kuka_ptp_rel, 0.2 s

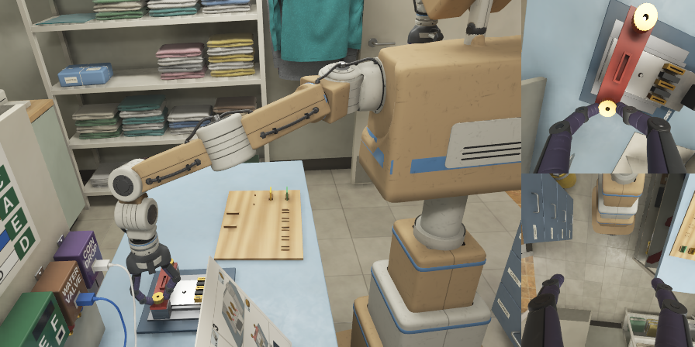R joints 132 -2 -100 84 -84 43 85, 343 -50 393, 0 0 -100, 0 100 0, 126, tips 0 -74 146, 0 74 147. L joints 98 124 -122 47 -68 14 124, -126 730 79, 0 0 -100, 30 -95 0, 19, tips 0 17 145, 0 -18 146. Torso joints 573. Base. Camera -816 527 780, 86 -6 -50, -10 -99 -5

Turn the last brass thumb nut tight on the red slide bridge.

L: PTP_REL {A1 -4.30, A2 -0.37, A3 -3.05, A4 3.49, A5 5.26, A6 4.58, A7 -17.80}
L: GRIP(3.7)
L: SET_thumb({thumb_x 0.0, thumb_y -1.1, thumb_z -0.8})
L: SET_index({index_x 0.0, index_y 2.3, index_z -1.9})
